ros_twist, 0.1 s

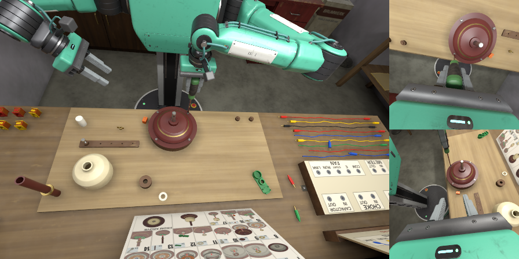R 413 -216 260, 0 67 -74, 100 1 1, 44. L 400 70 211, 1 -1 -100, 2 -100 1, 29. Base. Camera 848 -26 694, -49 16 -86, 6 99 15

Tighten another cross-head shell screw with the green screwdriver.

right_twist: {linear: {x: 0.000, y: 0.000, z: 0.000}, angular: {x: 0.00, y: 0.00, z: 0.00}}
right_gripper: {position: 0.044}
left_twist: {linear: {x: 0.018, y: 0.010, z: 0.000}, angular: {x: -0.04, y: 0.04, z: -2.09}}
left_gripper: {position: 0.000}
cmd_vel: {linear: {x: 0.000, y: 0.000}, angular: {z: 0.00}}
